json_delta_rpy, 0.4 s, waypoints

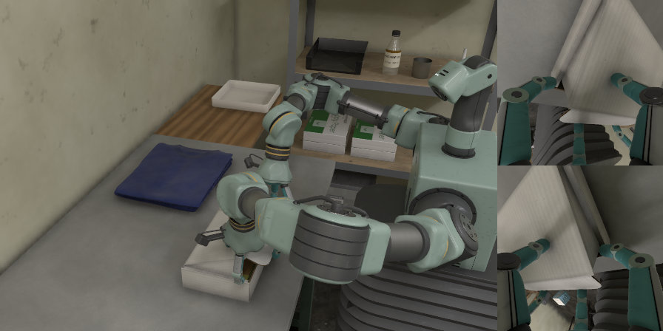R 431 54 946, 4 32 -95, -83 -51 -21, 93, tips 0 -59 146, 36 21 146, -53 35 147. L 425 231 946, 6 -32 -95, 87 -45 20, 99, tips 0 60 146, 42 -24 147, -54 -34 146. Base. Camera 170 1004 1657, 27 -82 -50, -95 -32 1

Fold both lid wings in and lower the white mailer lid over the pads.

{"right": {"position": {"x": 1.9, "y": -1.7, "z": -21.5}, "rotation": {"roll": -0.5, "pitch": -0.7, "yaw": -0.4}, "grip": 0.63, "thumb": {"thumb_x": 0.0, "thumb_y": 5.9, "thumb_z": 0.5}, "index": {"index_x": 8.8, "index_y": 5.0, "index_z": 1.3}, "middle": {"middle_x": 3.5, "middle_y": -6.4, "middle_z": 0.7}}, "left": {"position": {"x": 1.8, "y": 1.6, "z": -21.1}, "rotation": {"roll": 0.5, "pitch": -0.8, "yaw": 0.4}, "grip": 0.53, "thumb": {"thumb_x": 0.0, "thumb_y": -9.1, "thumb_z": 0.9}, "index": {"index_x": 0.3, "index_y": -0.2, "index_z": 0.8}, "middle": {"middle_x": 9.7, "middle_y": 10.6, "middle_z": 1.4}}, "base": {"forward": -0.2, "left": -0.1, "turn_left": 0.0}}
